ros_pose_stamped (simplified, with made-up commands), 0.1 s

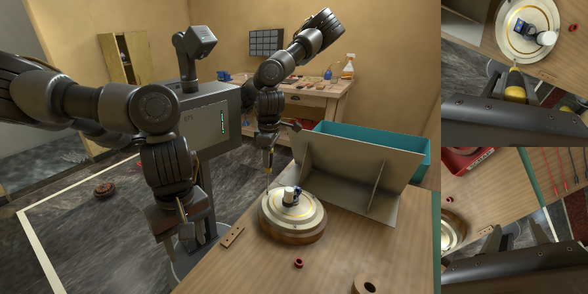R 489 -271 247, 1 0 -100, 0 -100 0, 56. L 348 111 226, 0 1 -100, 46 -89 -1, 29. Base. Camera 783 -356 634, -74 47 -48, 57 82 -7
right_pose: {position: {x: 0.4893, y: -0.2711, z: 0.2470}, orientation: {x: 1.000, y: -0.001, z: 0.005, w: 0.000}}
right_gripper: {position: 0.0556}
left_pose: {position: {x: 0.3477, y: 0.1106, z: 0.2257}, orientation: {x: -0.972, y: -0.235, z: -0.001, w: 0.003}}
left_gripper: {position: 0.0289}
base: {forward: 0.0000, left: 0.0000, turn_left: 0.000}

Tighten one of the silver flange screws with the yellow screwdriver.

right_pose: {position: {x: 0.4901, y: -0.2712, z: 0.2467}, orientation: {x: 1.000, y: -0.001, z: 0.005, w: 0.001}}
left_pose: {position: {x: 0.3487, y: 0.1125, z: 0.2226}, orientation: {x: -0.999, y: 0.047, z: 0.001, w: -0.001}}
left_gripper: {position: 0.0000}
